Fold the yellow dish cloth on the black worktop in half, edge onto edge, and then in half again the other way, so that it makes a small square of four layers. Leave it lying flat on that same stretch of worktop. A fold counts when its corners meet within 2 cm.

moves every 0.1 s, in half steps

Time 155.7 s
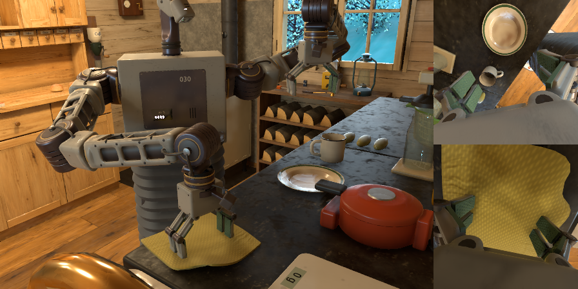C520 R489620425500600500418500443112e402578472 L568558515500600501401500488112e604532604

R493502520500532502500
R490504521502532502500
R488504521502534500500
R486502521500534500500
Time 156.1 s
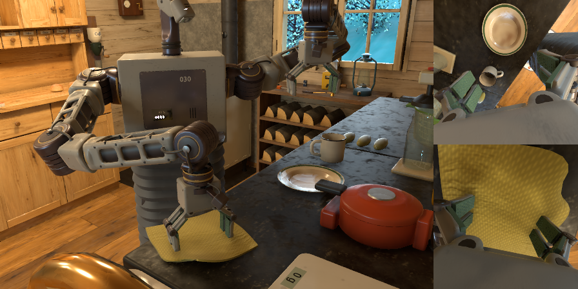C520 R488620429499600500407499464112e399580473 L568558515499600501401500488112e604532604

R484504523500536502500
R482504523502536502500
R481504521502536500500
R479504521500536502500
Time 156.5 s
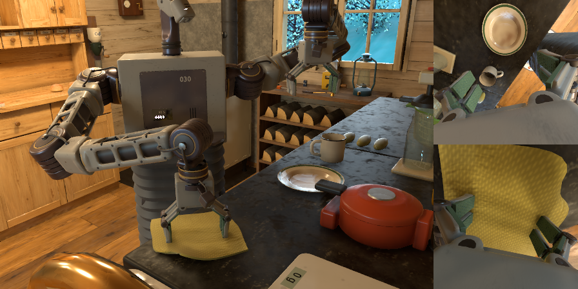C520 R485620433500600500401500490112e396584474 L568558515499600501401500488112e604532604

R479504521500536502500
R479504521502538502500
R477504520502538502500
R477504518502536502500
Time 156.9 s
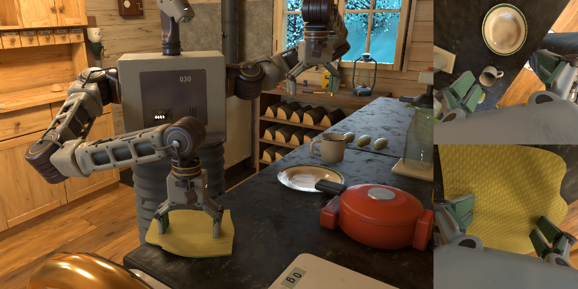C520 R481620437499600500402499518112e392587475 L568558515499600501401500488112e604532604

R477504516502536502500
R479504517502536502500
R479502517502534504500
R481504513502532504500
